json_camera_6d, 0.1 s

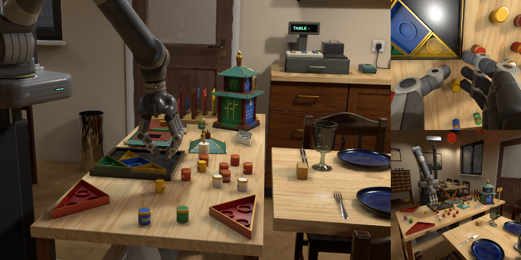R -96 57 1415, 9 95 29, 98 -4 -19, 18, tips 0 -22 175, 30 19 178, 0 20 178, -30 20 178. Base. Camera 515, 2 -97 -25
{"arm": {"position": [-0.096, 0.057, 1.415], "rotation": [0.168, -0.297, 0.940, 0.982, -0.038, -0.187], "gripper": 0.018, "thumb": [0.000, -0.022, 0.175], "index": [0.030, 0.019, 0.178], "middle": [0.000, 0.020, 0.178], "ring": [-0.030, 0.020, 0.178]}, "base": [0.000, 0.000, 0.000]}

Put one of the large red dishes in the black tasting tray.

{"arm": {"position": [-0.076, 0.066, 1.381], "rotation": [0.440, -0.290, 0.850, 0.893, 0.039, -0.449], "gripper": 0.018, "thumb": [0.000, -0.022, 0.175], "index": [0.030, 0.019, 0.178], "middle": [0.000, 0.019, 0.178], "ring": [-0.030, 0.020, 0.178]}, "base": [0.000, 0.000, 0.000]}
